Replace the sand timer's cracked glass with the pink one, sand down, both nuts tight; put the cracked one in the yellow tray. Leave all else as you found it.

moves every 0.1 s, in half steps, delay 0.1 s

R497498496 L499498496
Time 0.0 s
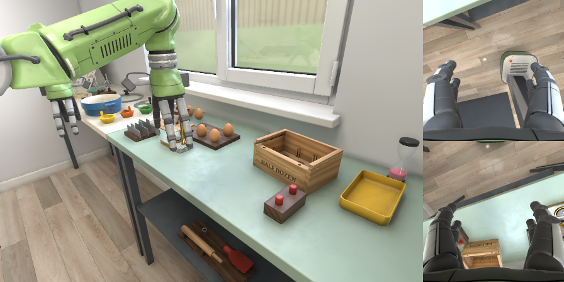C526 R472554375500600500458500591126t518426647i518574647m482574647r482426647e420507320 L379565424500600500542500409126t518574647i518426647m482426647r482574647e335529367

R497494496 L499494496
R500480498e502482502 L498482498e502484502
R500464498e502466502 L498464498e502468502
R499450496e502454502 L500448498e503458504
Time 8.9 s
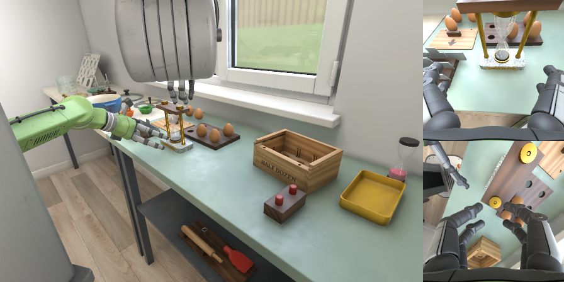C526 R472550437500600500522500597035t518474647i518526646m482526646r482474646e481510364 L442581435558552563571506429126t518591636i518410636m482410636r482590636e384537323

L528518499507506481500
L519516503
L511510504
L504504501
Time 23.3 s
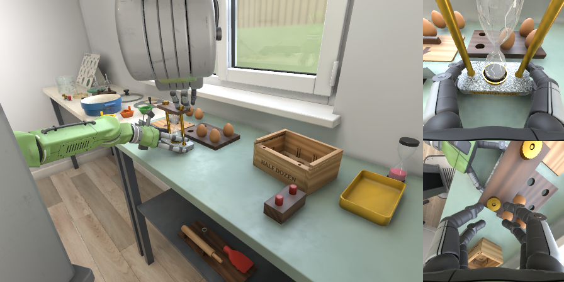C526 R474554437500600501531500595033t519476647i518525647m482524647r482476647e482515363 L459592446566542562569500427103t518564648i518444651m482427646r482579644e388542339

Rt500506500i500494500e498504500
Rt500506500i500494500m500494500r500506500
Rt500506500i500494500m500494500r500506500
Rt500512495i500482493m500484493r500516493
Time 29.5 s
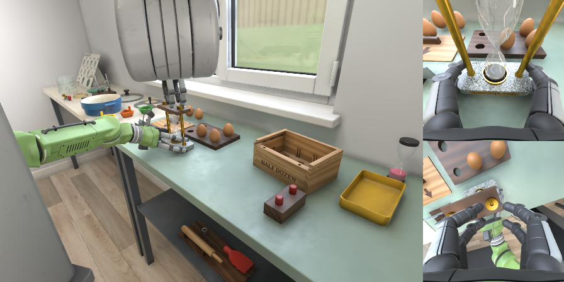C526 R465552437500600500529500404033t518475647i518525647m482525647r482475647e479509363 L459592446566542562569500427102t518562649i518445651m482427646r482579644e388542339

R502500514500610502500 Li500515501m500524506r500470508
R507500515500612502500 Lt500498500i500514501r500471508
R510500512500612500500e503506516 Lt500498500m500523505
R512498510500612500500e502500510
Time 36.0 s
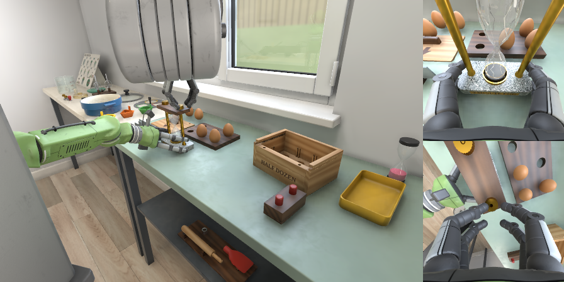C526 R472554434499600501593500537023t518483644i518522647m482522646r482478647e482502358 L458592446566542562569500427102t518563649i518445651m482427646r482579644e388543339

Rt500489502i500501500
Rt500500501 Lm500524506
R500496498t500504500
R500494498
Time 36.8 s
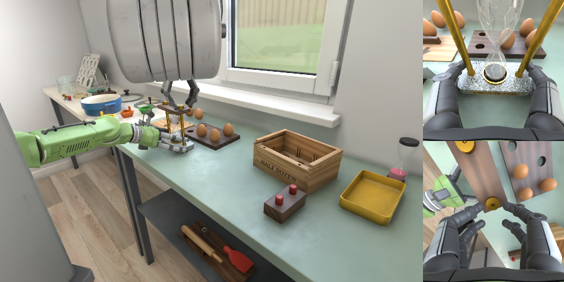C526 R471553434500600500594500534034t518475647i518525647m482524647r482475647e482501358 L459592446566542562569500427102t518563649i518445651m482427646r482579644e388543339

R487492496500580500500
R485496497500598500500
R484500499500606500500
R484500503500606500500
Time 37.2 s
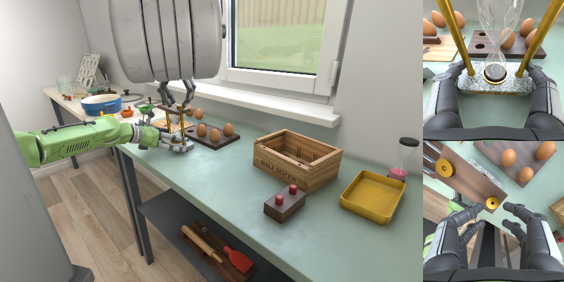C526 R468552433500600500597500474034t518475647i518525647m482524647r482475647e481503358 L459592446566542562569500427102t518563649i518445651m482427646r482579644e388543339

R487500508500608500500
R488500510500608500500
R490500512500606500500
R494500513500606500500
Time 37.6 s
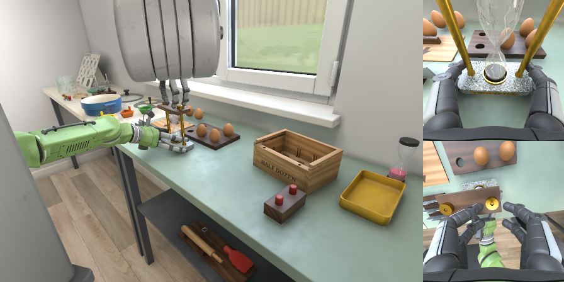C526 R466552436500600500550500414034t518475647i518525647m482524647r482475647e479507361 L459592446566542562569500427102t518563649i518445651m482427646r482579644e388543339

R497500515502608502500
R500500514502608502500
R504502513500608500500
R508502513500606500500
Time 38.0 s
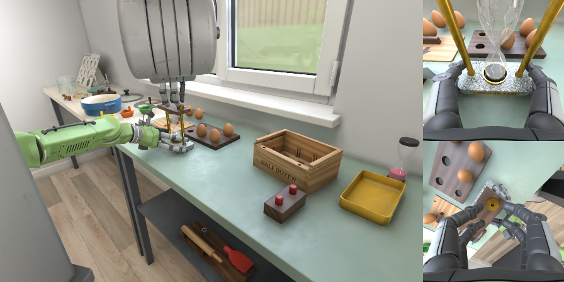C526 R465552439500600501474500403033t518475647i518525647m482524647r482475647e478511365 L459592446566542562569500427102t518563649i518445651m482427646r482579644e388543339

R510500510500606500500
R512500508500606500500e505506515
R513502506500608500500e505502507
R515504503500606502500e507502505
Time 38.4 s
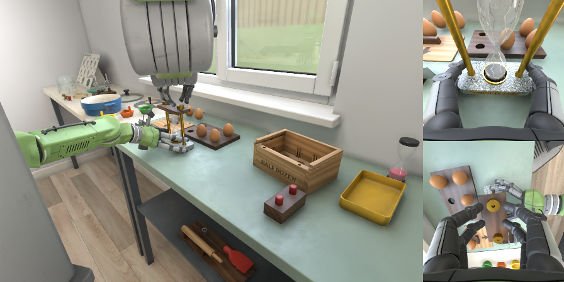C526 R467553442500600500414500449033t518475647i518525647m482524647r482475647e479513369 L459592446566542562569500427102t518563649i518445651m482427646r482579644e388543339

R514506501500590502500e506506501
R512508500500568500500e504510501
R506504497500538500500 Le500496502
R502500498500514500500
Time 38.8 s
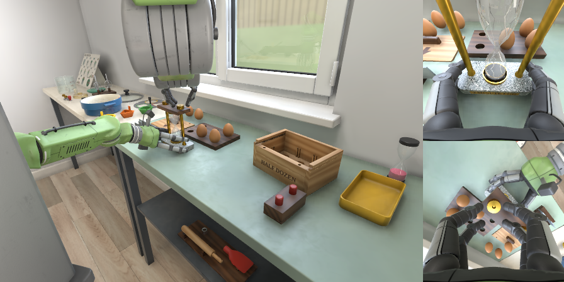C526 R470555443500600500400500506033t518475647i518525647m482524647r482475647e480515369 L459592446566542562569500427102t518563649i518445651m482427646r482579644e388543339

hold
hold
hold
R499502496
R500504498t500503500i500497500m500497500r500504500
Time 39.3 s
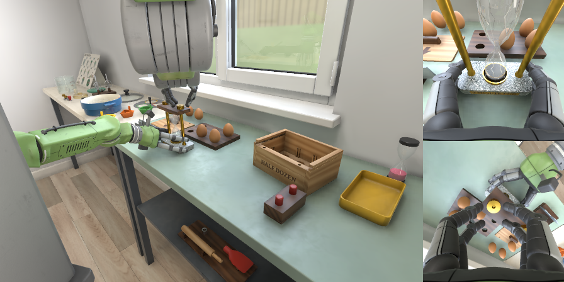C526 R470555443500600500400500509033t518475647i518525647m482524647r482475647e480515369 L459592446566542562569500427102t518563649i518445651m482427646r482579644e388543339

Rt500505500i500495500m500494500r500506500
Rt500505500i500495500
Rt500505500i500495500m500494500r500506500
Rt500501499i500498499m500498499r500503499
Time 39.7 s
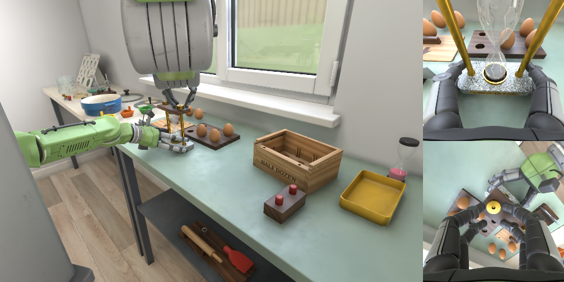C526 R470555443500600500400500509025t518480647i518521647m482520647r482480647e480515369 L459592446566542562569500427102t518563649i518445651m482427646r482579644e388543339

Rt500504498i500493497m500493497r500507497
Rt500508497i500487495m500488495r500512495
Rt500505499i500491498m500493498r500507498
R499498496502498500500t500505499i500491498
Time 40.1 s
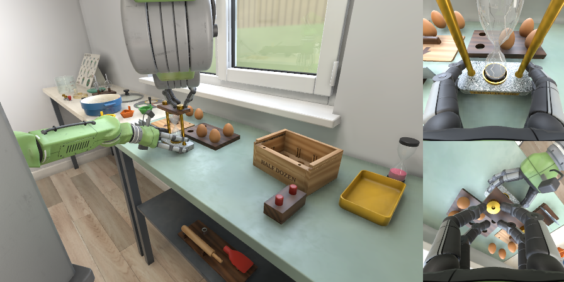C526 R470555443500600500400500509021t518482646i518519646m482512644r482488644e480515369 L459592446566542562569500427102t518563649i518445651m482427646r482579644e388543339

R497498496502480500500i500491497
R493498497500456500500t500507498i500489497m500498500r500502500
R491498497500434498500m500497499r500503499
R487498496500418500500t500506498i500492497m500500501r500500501
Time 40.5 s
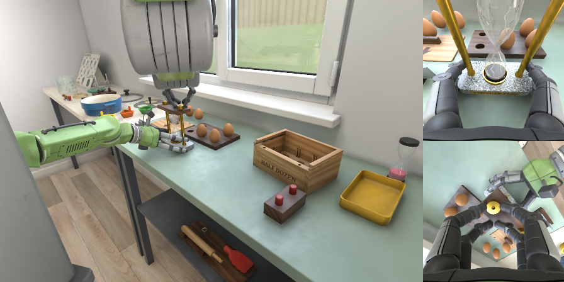C526 R469555443500600501400500493020t518482646i518518646m482509644r482491644e480515369 L459592446566542562569500427102t518563649i518445651m482427646r482579644e388543339

R486498492500412500500t500505499i500492498
R488498490500412500500t500506498i500491497m500501500r500499500
R490498488500412500500t500507498i500490497m500499499r500501499
R490498488500412500500i500491497
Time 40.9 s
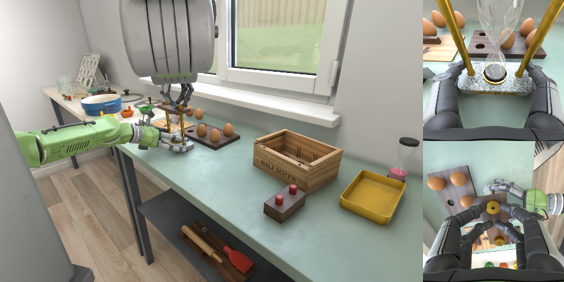C526 R467555442500600500422500437020t519482647i518518647m482509644r482492644e479512368 L458592446566542562569500427102t518563649i518445651m482427646r482579644e388543339

R491500485500410500500i500490497
R495498483500410500500t500508497m500498499r500502499
R497498482500412500500
R499500484500412500500
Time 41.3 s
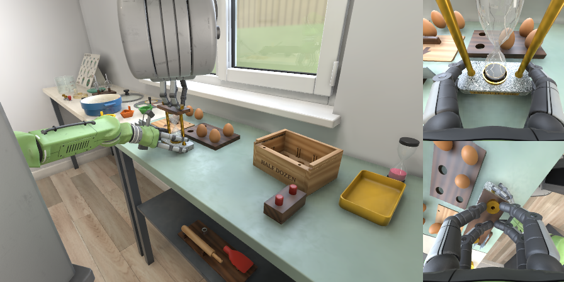C526 R465555439500600500477500403020t519482647i518518647m482508643r482493643e478510365 L458592446566542562569500427102t518563649i518445651m482427646r482579644e388543339

R501500484500412500500m500499500
R503498483500412500500
R507498482500412500500
R509500484500412500500
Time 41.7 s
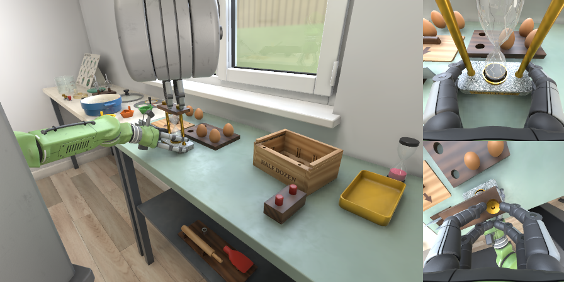C526 R465555436500600500540500408020t519482646i518518647m482507643r482493643e479508362 L458592446566542562569500427102t518563649i518445651m482427646r482579644e388543339

R510500488500410500500
R512498488500410500500
R515498491500412500500t499509497i501490496m500498499
R513498494500414500500i501489496r500502499
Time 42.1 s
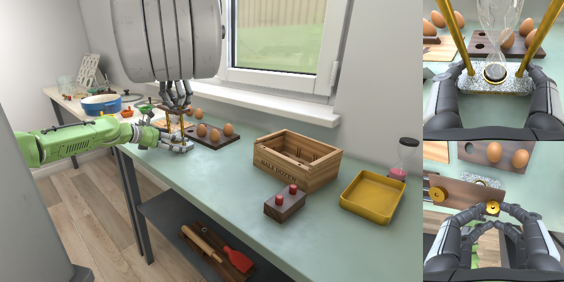C526 R467555434500600500587500451020t519481646i518517647m482507643r482493643e480505359 L458592446566542562568500427102t518563649i518445651m482427646r482579644e388543339

R511500496500426498500i501489496
R509498496500444500500i501489496
R508494497500468500500
R504490497
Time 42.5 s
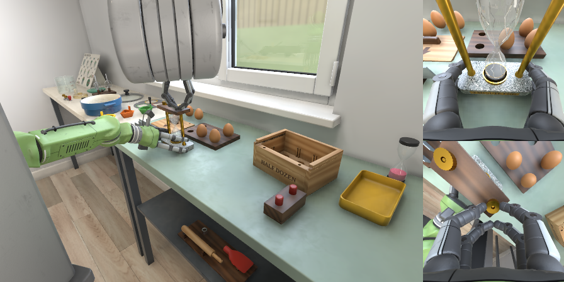C526 R469555434500600500600500503020t518482646i518518647m482507643r482493643e481503358 L458592446566542562568500427102t518563649i518445651m482427646r482579644e388543339

R501484496
R500478498
R500476498
R500480498e499498504
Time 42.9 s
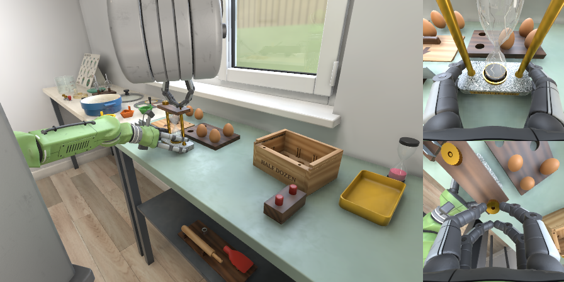C526 R470552433500600500600500508020t518482646i518518647m482507643r482493643e481501358 L459592446566542562569500427102t518563649i518445651m482427646r482579644e388543339

R502486498t500506498i501493498m500502501r500498501e501504504
Rt500504499i501496499m500505502r500495502
Ri501496499r500496502
Ri501495498m500503501
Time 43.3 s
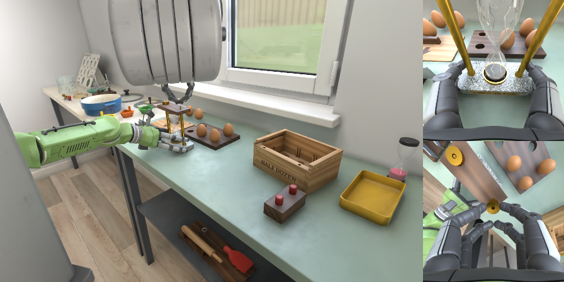C526 R470549433500600500600500508020t518482646i518518647m482509644r482491644e481501358 L459592446566542562569500427102t518563649i518445651m482427646r482579644e388543339

Ri501495498
hold
hold
R506498497500506500500
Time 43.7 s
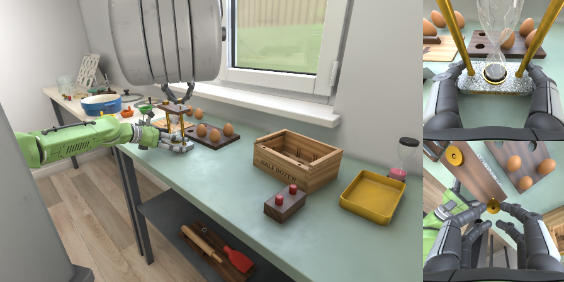C526 R470550433500600500600500508021t518482647i518519647m482511645r482489645e481501358 L459592446566542562569500427102t518563649i518445651m482427646r482579644e388543339

R513496496500516500500
R529496491500532500500
R544496486502548500500
R564498483500568500500
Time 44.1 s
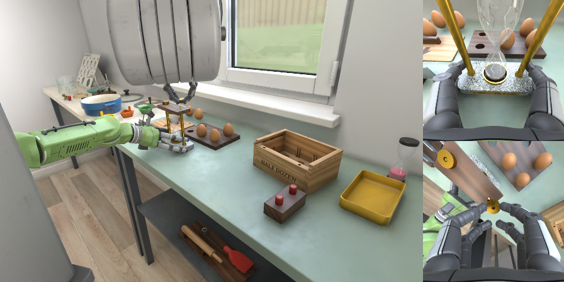C526 R473549433500600500600500496021t518482647i518519647m482511645r482489645e482501357 L459592446566542562569500427102t518563649i518445651m482427646r482579644e388543339

R579500478500584500500i500493498m500499499r500501499
R589500476500594500500t500505498i500492497m500498499r500502499
R593500475500598500500t500506498i500491497m500497499r500503499
R587504476500598500500t500508497i500489496m500495498r500504498
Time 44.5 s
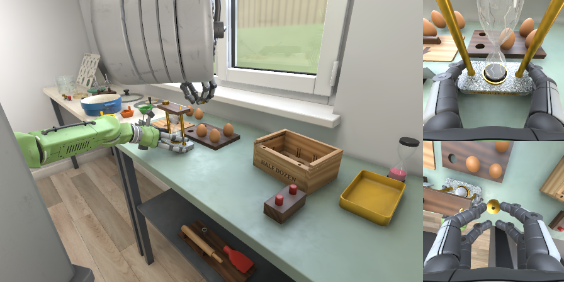C526 R489549429500600501581501442021t518482647i518519647m482511644r482490644e487505353 L459592446566542562569500427102t518563649i518445651m482427646r482579644e388543339

R579512478500596498500t500509497i500487496m500494498r500506498
R562530483498588498500t500510496i500486495m500495498r500505498
R543550488498582500500i500487496 Lm500523506
R523572494500576500500t500508497i500488496m500498499r500502499
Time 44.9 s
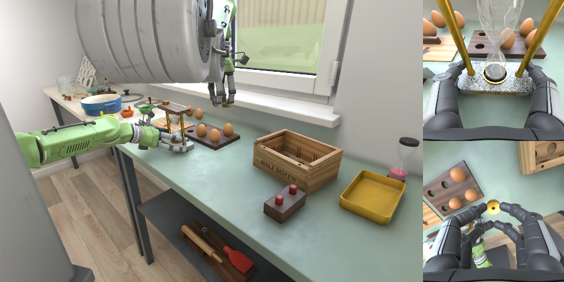C526 R505552425500600500525500403019t518483646i518518646m482507643r482493643e492510351 L459592446566542562569500427102t518563649i518445651m482427646r482579644e388543339

R509590496500574498500i500489497m500499500r500501500
R502602498500574498500t500507498 Lt500495501r500466509
R498604498502574500500
R498598498502568500500i500490497m500499500r500500499
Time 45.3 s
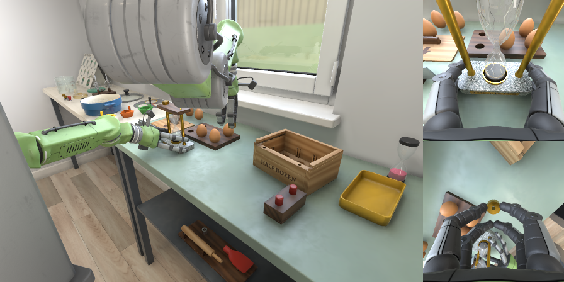C526 R509571424500600499470499405020t518483646i518518647m482507643r482493644e493522350 L459592446566542562569500427102t518563649i518445651m482427646r482579644e388543339

R498586498502560500500t500506498i500491497m500501500r500499500 Li500517501
R498566498502546500500t500505499i500493498m500502501r500498501 Lm500524505
R498548498502532500500m500503501r500497501
R500532498502516500500t500504498i500494498
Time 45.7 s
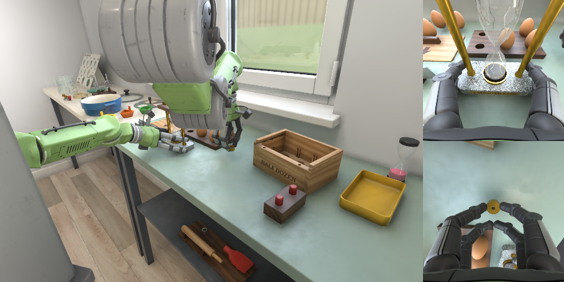C526 R509589424500600500433500426020t518482647i518518647m482508644r482492644e492530349 L459592446566542562569500427102t518563649i518445651m482427646r482579644e388543339

R500520498502506500500i500495498m500503501r500497501 Lt500496500i500516501m500523505r500467508
R500510498t501503499i500496499m500503501r500497501
Rt500503499i500496499m500501500r500499500 Lt500497500i500515501m500522505r500468508
R500498498500500500500t500501500i500498500m500499500r500501500 Lt500498500i500514501m500520505r500470508
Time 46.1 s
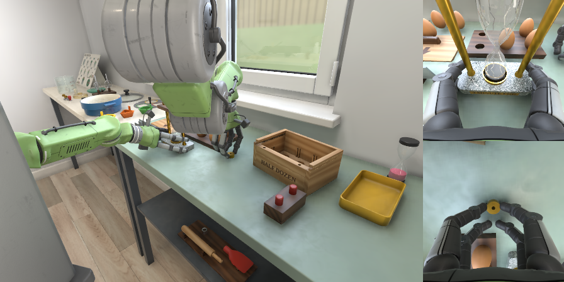C526 R509595424500600501427500431021t518482646i518519647m482511645r482489645e492532348 L459592446566542562569500427102t518562649i518445651m482427646r482579644e388543339

Rt499500500i500501500 Lt500499500i500513501m500519505r500471508
Rt500499500m500500499r500499500 Lt500500501i500511501m500517505r500473508
Rt500498500i500502500m500502500 Lt500501500i500510501m500516505r500474508
Rt500497500i500502500m500503500r500497500 Li500509501r500475508
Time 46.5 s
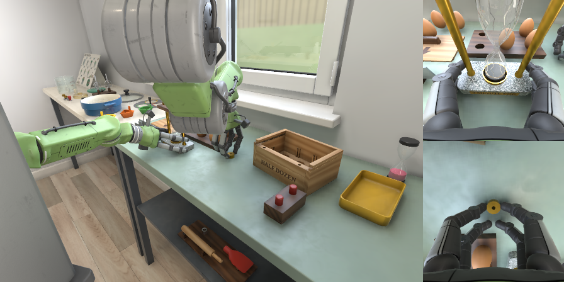C526 R509595424500600500427500431023t518481647i518520647m482510645r482489645e492532348 L459592446566542562569500427103t518563649i518444651m482427646r482579644e388543339

Rt500494500i500505500m500508501r500492501 Lt500498500i500514501m500523506r500472508
Rt500494500i500505499m500512501r500489501 Lt500497500i500516501m500524506r500471508
Rm500511501r500489501 Lt500497501i500515501
Rm500508501
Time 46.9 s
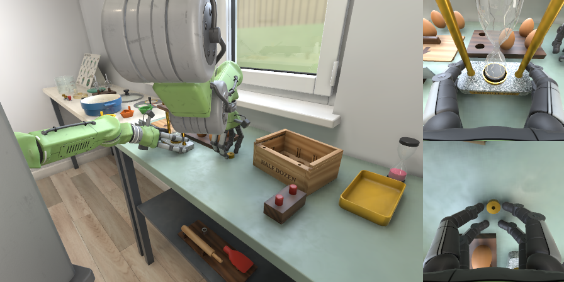C526 R509595424500600500427500431033t518475647i518524647m482518645r482482646e492532348 L459592446566542562569500427103t518563649i518444651m482427646r482579644e388543339

Lt500499500i500514501r500472508
Lm500523506
Lt500498500i500515501r500471508
Rr500499500 Li500514501
Lt500499500i500512501m500521505r500473508
Lt500500501i500511501m500520505r500474508
R500490498 Lt500501500i500510501m500519505r500475508
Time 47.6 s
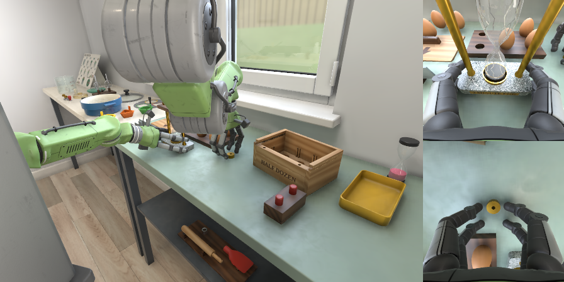C526 R509595424500600500427500431036t518474647i518526646m482525646r482474646e492532348 L459592446566542562569500427103t518563648i518444651m482427646r482579644e388543339

R500480498 Lm500518505
R500460498500506500500 Lt500498500i500513501m500522505r500472508
R498442498500514500500 Li500514501m500523505r500471508
R500420498500528500500
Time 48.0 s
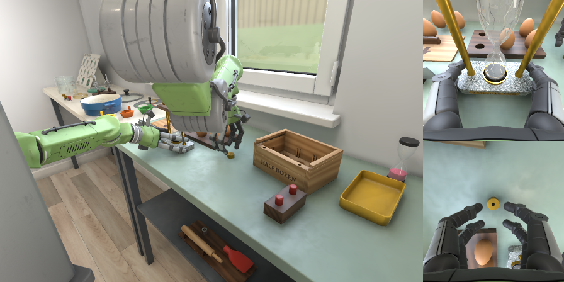C526 R509589424500600501425500434036t518474647i518526646m482525646r482474646e492531348 L459592446566542562569500427103t518564649i518445651m482427646r482579644e388543339

R500404498498538500500 Li500513501m500522505r500472508
R500394498498544500500 Li500512501m500521505
R498392498498546500500 Lt500499500m500520505r500473508
R496398501500546500500e503442516 Li500511501e500498502
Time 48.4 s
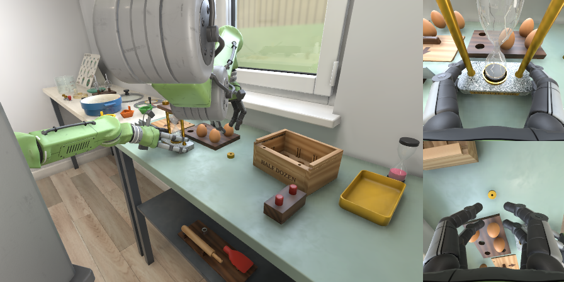C526 R509569424500600501410500457036t518474647i518526646m482525646r482474646e493526350 L459592446566542562569500427103t518563649i518445651m482427646r482579643e388543339

R491408504498546500500e500432514 Lt500500501m500519505r500474508e500500502
R477428510498552500500e497438517 Li500510501r500475508e500502502
R461450521498560500500e492454524 Lt500501500i500509501m500518505
R439472535500574500500e483470531 Lt500498500i500513501m500522505r500472508
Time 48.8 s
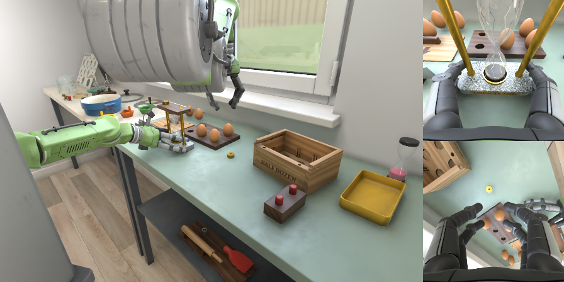C526 R505552426500600500400500492036t518474647i518526646m482525646r482474646e493514353 L459592446566542562569500427104t518564649i518445651m482427646r482579643e388543339

R419488547500586500500e477480541 Lt500495500i500516501m500525506r500468508
R407498551500594502500e472492548 Lt500495501
R406498553502598502500e468492548 Lt500497501r500469509
R406498553502600502500 Lt500498500i500515501m500523505r500471508e500498500
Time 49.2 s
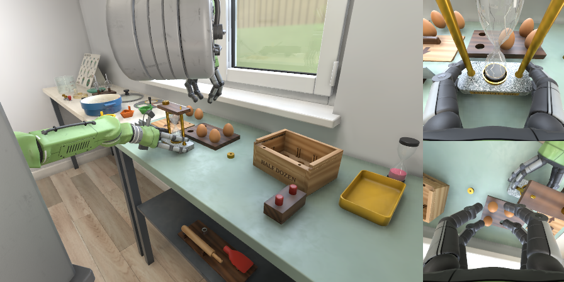C526 R489549436500600500415500553036t518474647i518526646m482525646r482474646e488509361 L459592446566542562569500427102t518563649i518445651m482427646r482579643e388543339

R406498555502598500500 Lt500499500i500514501
R408498553502596500500
R411498550502592502500 Li500512501m500521505r500472508
R424498542502578502500 Lt500500501i500511501m500519505r500474508
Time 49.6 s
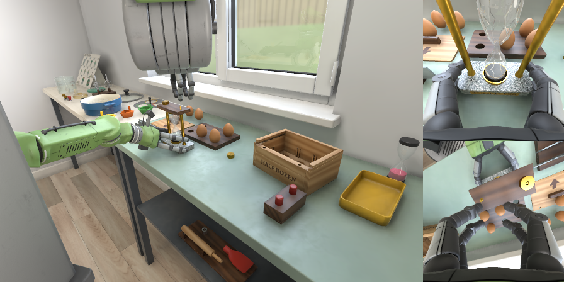C526 R469549448501600499470501595036t518474647i518526646m482525646r482474646e480508373 L459592446566542562569500427103t518564649i518445651m482428646r482579643e388543339

R441498533502562502500 Li500510501
R461500521502544502500
R480500512502526502500 Lt500496500i500514501m500523505r500470508
R492500503502512502500 Lt500494501i500518501m500527506r500467509
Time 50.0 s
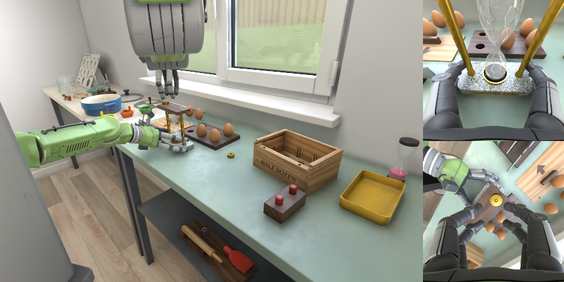C526 R458549455500600499510501599036t518474647i518526646m482525646r482474646e474507382 L458592446566542562569500427103t518564649i518445651m482427646r482579643e388543339

Lt500494501i500519501m500528506r500465509
Lt500496501m500527506r500467509
Li500517501m500526506r500468508
Lt500497501m500525506r500469509
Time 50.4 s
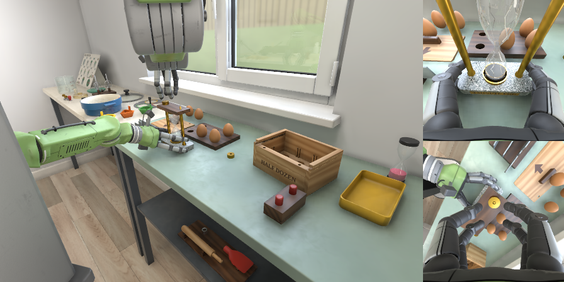C526 R457550455500600500513500599036t518474647i518526646m482525646r482474646e473507382 L458592446566542562569500427102t518563649i518445651m482428646r482579643e388543339

Lt500498500i500515501
Lm500524505r500470508
hold
Li500514501m500522505r500471508
R502502498 Lt500499500i500513501
R502508498 Li500512501m500521505r500472508
R502516498 Lm500520505r500473508
R502520500 Lt500499500i500511501
